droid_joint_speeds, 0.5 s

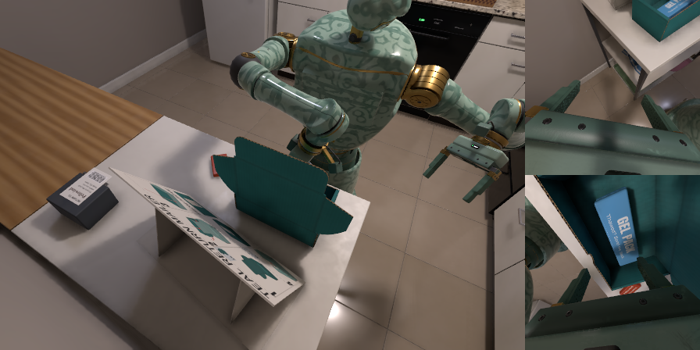R joints 121 0 -93 74 -134 136 -61, 546 -3 912, 2 -29 -96, 99 -11 5, 84. L joints -11 59 63 144 -122 104 -52, 410 372 940, 64 -26 -72, -65 -69 -32, 110. Torso joints 157. Base. Camera 1014 156 1469, -57 -31 -76, -49 87 1

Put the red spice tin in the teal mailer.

[-0.27, 0.80, 0.44, 1.29, 0.03, -0.08, 1.06, 0.23, 0.00, -0.01, -0.01, 0.00, 0.00, 0.00, 0.00, 0.00, 0.002, 0.000, 0.000, 0.000]
